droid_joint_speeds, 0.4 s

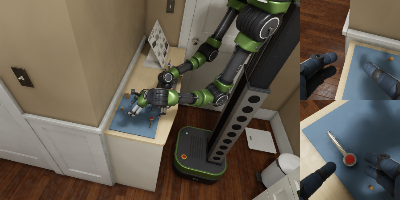R joints -47 20 64 39 -69 58, 446 261 86, 38 34 -86, 83 -54 16, 42, tips 0 -30 146, 12 29 146, -12 29 146. L joints 35 3 107 52 -91 62, 558 408 246, 63 13 -77, 20 -98 0, 40, tips 0 29 145, 12 -28 147, -12 -28 146. Torso joints 813. Base. Camera 333 1028 988, 13 -69 -71, -97 -24 5

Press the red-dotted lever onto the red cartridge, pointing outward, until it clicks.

[0.00, 0.09, -0.30, 0.06, 0.15, -0.14, 0.67, 0.000, 0.000, 0.000, 0.000, 0.000, 0.000, 0.000, 0.000, 0.000, 0.00, 0.00, 0.00, 0.00, 0.00, 0.00, 0.68, 0.000, 0.000, 0.000, 0.000, 0.000, 0.000, 0.000, 0.000, 0.000, 0.000, 0.000, 0.000, 0.000]
